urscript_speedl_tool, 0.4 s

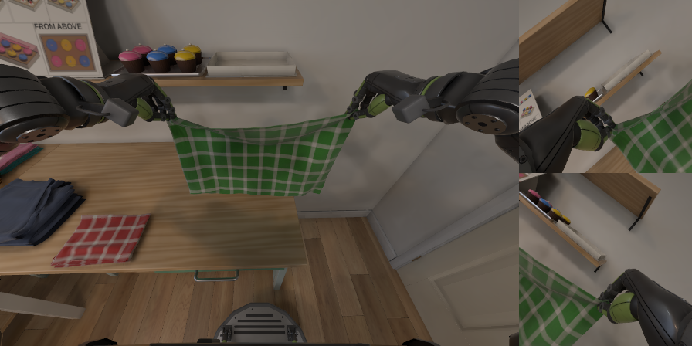R 219 192 381, -15 84 52, -24 -54 81, 0, tips 17 42 124, 22 50 126, 8 48 125, -12 47 122, -27 49 109. L -215 194 369, 10 85 52, -17 53 -83, 0, tips 16 -47 122, 27 -54 126, 4 -52 125, -12 -47 122, -27 -49 109. Base. Head 0 46. Camera 1430, 0 72 70, 100 0 0

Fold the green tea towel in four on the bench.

speedl(in_tool([-0.005, -0.004, -0.002, 0.00, 0.00, 0.00]), a=5) # right
rq_move(255) # right
set_thumb([0.000, 0.000, 0.000]) # right
set_index([0.000, 0.000, 0.000]) # right
set_middle([0.000, 0.000, 0.000]) # right
set_ring([0.000, 0.000, 0.000]) # right
set_little([0.000, 0.000, 0.000]) # right
speedl(in_tool([-0.006, -0.001, -0.002, 0.00, 0.00, 0.00]), a=5) # left
rq_move(255) # left
set_thumb([0.000, 0.000, 0.000]) # left
set_index([0.000, 0.000, 0.000]) # left
set_middle([0.000, 0.000, 0.000]) # left
set_ring([0.000, 0.000, 0.000]) # left
set_little([0.000, 0.000, 0.000]) # left
set_base([0.000, 0.000, 0.000])
set_head([0.00, 0.00])
